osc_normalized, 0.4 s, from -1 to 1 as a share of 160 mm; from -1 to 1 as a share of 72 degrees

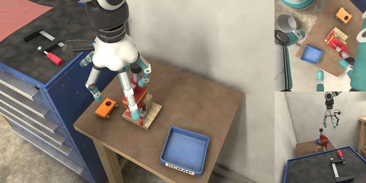R 554 -54 1069, 0 0 -100, 100 -5 0, 99, tips 0 -63 147, 113 -36 129, 32 44 147, -32 44 147, -113 -36 129. Base. Camera 338 -395 1504, 40 51 -76, 74 -67 -5

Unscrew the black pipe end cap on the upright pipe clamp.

[0.120, 0.068, 0.027, -0.004, -0.002, -0.461, 0.12, 0.000, 0.069, 0.000, 0.000, 0.000, 0.000, -0.043, -0.064, 0.001, 0.043, -0.064, 0.001, 0.000, 0.000, 0.000, 0.000, 0.000, 0.000]
